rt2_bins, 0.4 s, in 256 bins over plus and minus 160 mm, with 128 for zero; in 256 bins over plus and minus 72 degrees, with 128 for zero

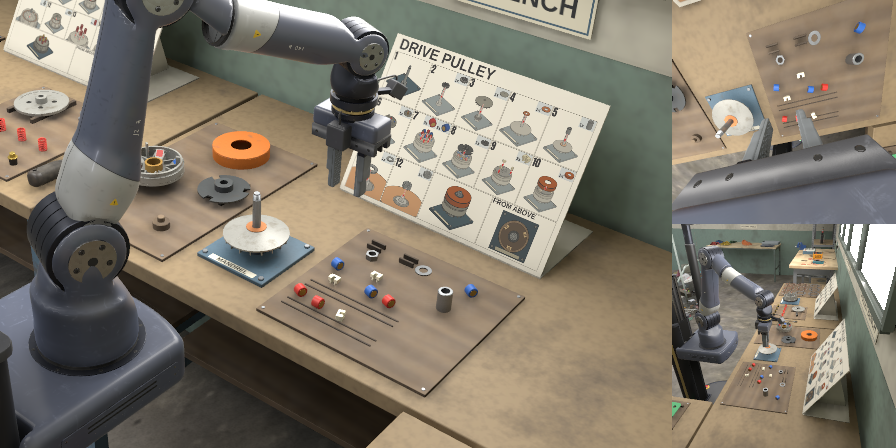R 450 -163 177, -1 1 -100, 6 -100 -1, 37. Base. Camera -681 -969 1000, 68 49 -54, 61 -79 5

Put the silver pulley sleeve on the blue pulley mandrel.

0 149 41 128 128 127 127 170 128 128 128
